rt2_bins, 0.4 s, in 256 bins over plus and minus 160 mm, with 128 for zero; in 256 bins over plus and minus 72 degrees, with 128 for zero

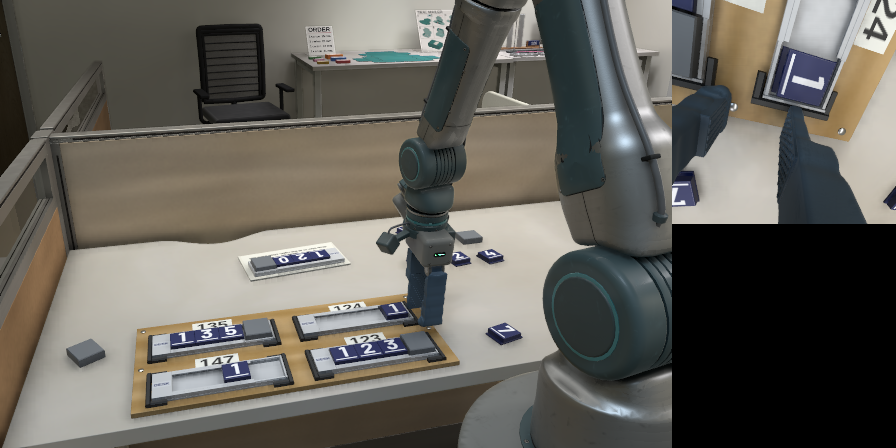R 426 -12 32, 9 -1 -100, 98 -18 9, 44. Base. Camera -323 473 532, 84 -38 -38, -41 -91 0

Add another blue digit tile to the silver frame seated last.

0 133 154 128 128 128 128 132 128 128 128
